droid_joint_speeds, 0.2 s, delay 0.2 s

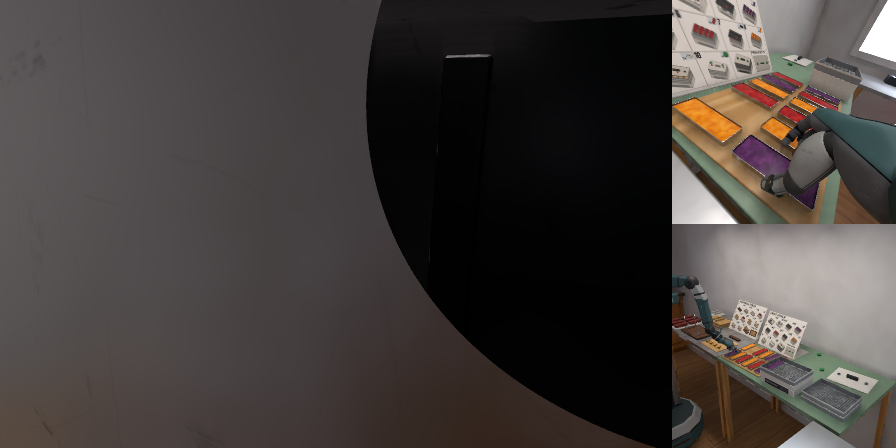R joints -46 85 85 -34 39, 440 445 46, -13 41 -90, 96 28 -1, 34, tips 15 13 125, 16 81 125, 6 43 74. Torso joints 948. Base. Camera -158 -88 548, 79 56 -26, 58 -81 2

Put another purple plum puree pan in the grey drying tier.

[-0.01, 0.06, -0.06, 0.00, 0.00, 0.64, 0.000, 0.000, 0.000, 0.000, 0.000, 0.000, 0.000, 0.000, 0.000, 0.000, 0.000, 0.000, 0.00]
